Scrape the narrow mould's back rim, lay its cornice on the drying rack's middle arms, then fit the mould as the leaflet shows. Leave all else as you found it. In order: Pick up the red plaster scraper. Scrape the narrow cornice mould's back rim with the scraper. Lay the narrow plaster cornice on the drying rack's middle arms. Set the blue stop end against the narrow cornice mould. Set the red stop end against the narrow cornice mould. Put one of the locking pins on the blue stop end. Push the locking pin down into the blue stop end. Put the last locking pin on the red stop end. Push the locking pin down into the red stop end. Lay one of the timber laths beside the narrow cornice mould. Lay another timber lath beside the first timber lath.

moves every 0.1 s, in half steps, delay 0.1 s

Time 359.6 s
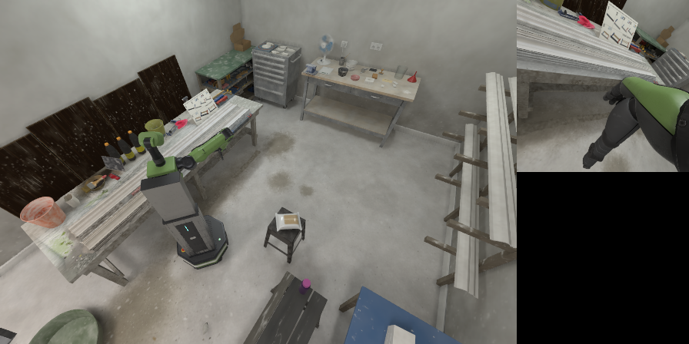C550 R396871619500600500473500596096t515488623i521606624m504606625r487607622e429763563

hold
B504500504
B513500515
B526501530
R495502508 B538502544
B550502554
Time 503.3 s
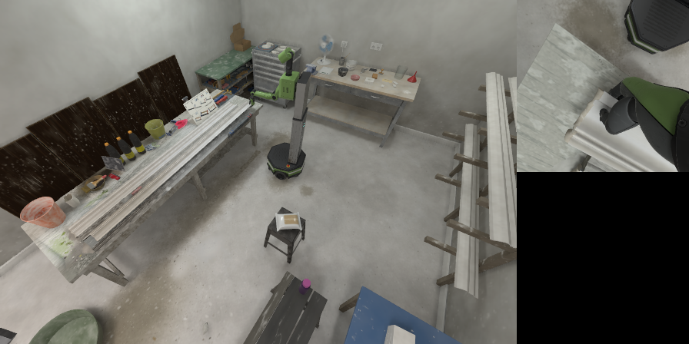C550 R456901885431555547546583469000t520560613i521575626m503572631r484574626e541849838

R532484475
R534484473
R534484471496502498500
R536486469
R537486467
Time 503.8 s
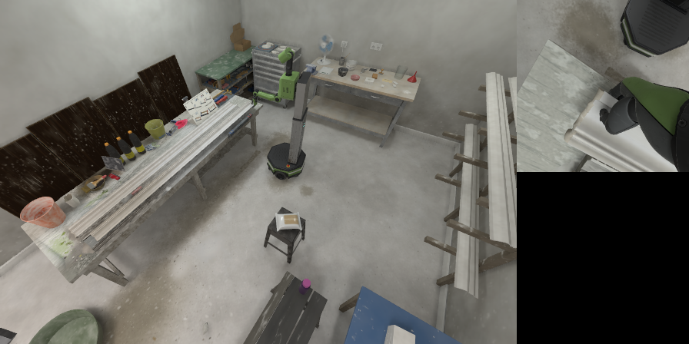C550 R464899880432556548545583468000t520560613i521575626m503572631r484574626e549854834

R539486465496500498500
R537486465
R537486465496500500500
R535486465
R535486463496500498500
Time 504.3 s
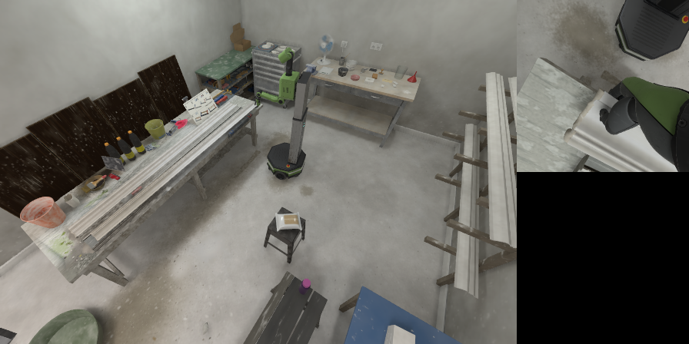C550 R474897873432555548544583467000t520560613i521575626m503572631r484574626e560858829

R535486461496500498500
R537486459494500499500
R535486459494498501500
R535488459
R535490459
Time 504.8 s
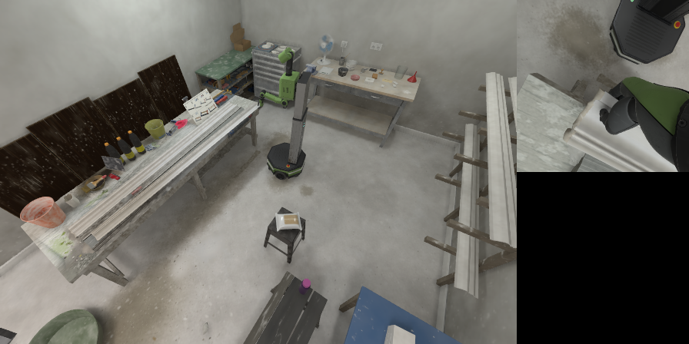C550 R484895866431555547543583465000t520560613i521575626m503572631r484575627e570860823

R531492461494498501500
R523496464
R516504471
R510510475
R504516480
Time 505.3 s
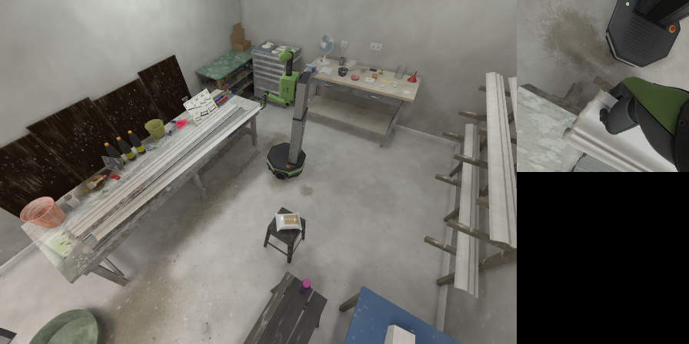C550 R492896860431555546542583464000t520560613i521575626m503573631r484575627e578861819

R500520482
R498522482496498498500
R496520482
R496518482
R496514482
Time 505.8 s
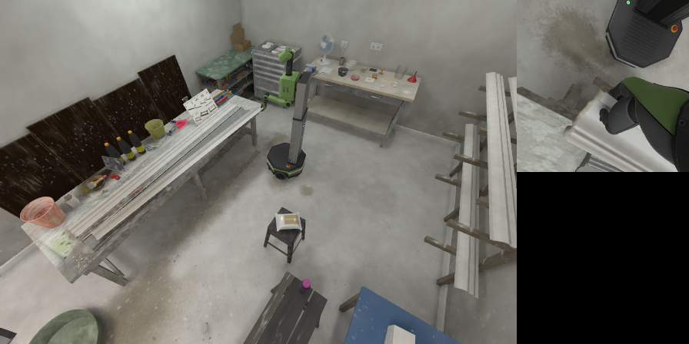C550 R493902860431556546542583464000t520560613i521574626m503574631r484575627e580861818

R498508482
hold
hold
hold
R499502484t502514489i500494499m500491497r500494499
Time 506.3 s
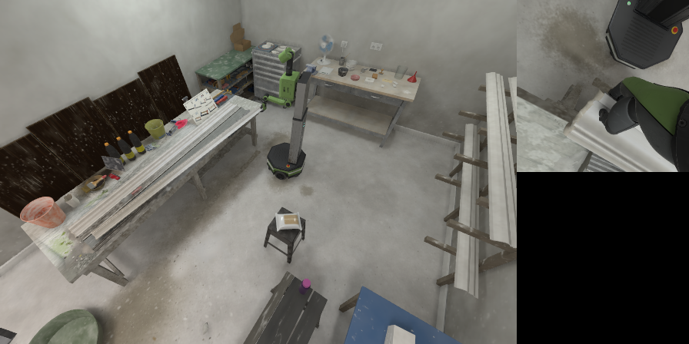C550 R493905860431557545544582464000t521560614i522575626m504574631r484575627e579861818

R501504484t500505497i500498500m500497500r500498500
R514506473496504502500t500499500i500501500m500501500r500501500
R529510459492508505500t499498500i500502500m500502500r500502500
R542512450492506503500t499499499i500504500m500504499r500504499
R548504452494500501500t499504496i500505499m500505499r500505499
